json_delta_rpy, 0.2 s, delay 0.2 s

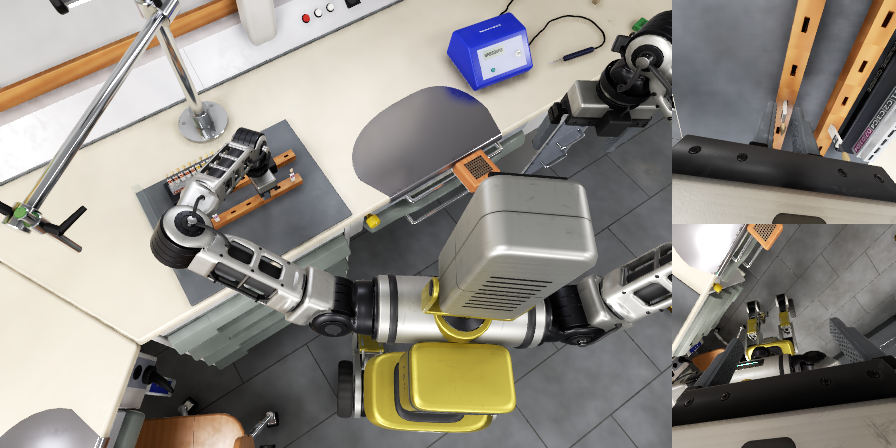R 295 -172 427, 0 0 -100, 0 -100 0, 110. L 384 416 52, 0 0 -100, 83 56 0, 20. Base. Camera -135 212 1033, 40 1 -92, 3 -100 0

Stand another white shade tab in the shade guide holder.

{"left": {"position": {"x": -0.1, "y": 0.0, "z": 0.9}, "grip": 0.00}}
